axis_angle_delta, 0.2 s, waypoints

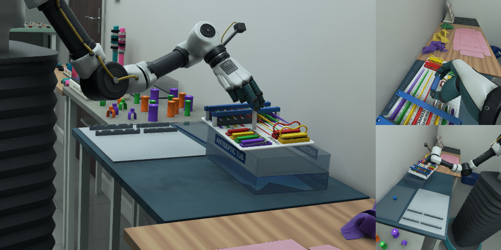R 523 -471 202, 51 -20 -84, -41 -91 -4, 39, tips 15 18 125, 24 73 125, 6 72 125, -10 43 56, -22 42 51. Base. Camera -784 -1488 542, 70 67 -24, 70 -71 6

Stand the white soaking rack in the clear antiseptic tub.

position: 4.5 -0.6 -0.7; rotation: 0.72 0.20 0.67 2.3; gripper: 2.4; thumb: 0.7 2.2 -0.5; index: -0.1 -0.9 -0.2; middle: 0.0 -1.0 -0.3; ring: 0.0 0.0 0.0; little: 0.0 0.0 0.0
base: 0.0 0.0 0.0
